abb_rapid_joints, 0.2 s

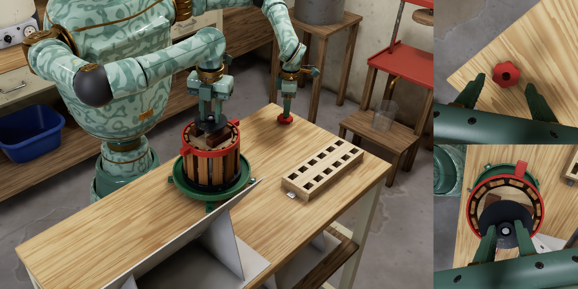R joints 106 15 -88 94 -120 115 -74, 460 -19 233, 0 0 -100, 90 43 0, 30. L joints 96 68 -107 105 109 -85 97, 445 379 60, 0 0 -100, 57 -82 0, 67. Torso joints 315. Base. Camera 1147 -752 921, -53 58 -61, 74 67 -1
T_ROB_R: MoveAbsJ [105.9,15.1,-87.7,93.7,-120.5,115.2,-74.4], vmax, fine, tool0;
T_ROB_R: g_MoveTo 29.6;
T_ROB_L: MoveAbsJ [95.8,68.4,-107.0,104.8,109.0,-85.2,96.9], vmax, fine, tool0;
T_ROB_L: g_MoveTo 66.9;
Set_torso [315.4];
Set_base [0.0,0.0,0.0];

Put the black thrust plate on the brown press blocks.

T_ROB_R: MoveAbsJ [104.7,15.2,-88.1,94.2,-121.0,114.2,-73.6], vmax, fine, tool0;
T_ROB_R: g_MoveTo 19.5;
Set_base [0.0,-0.1,0.0];
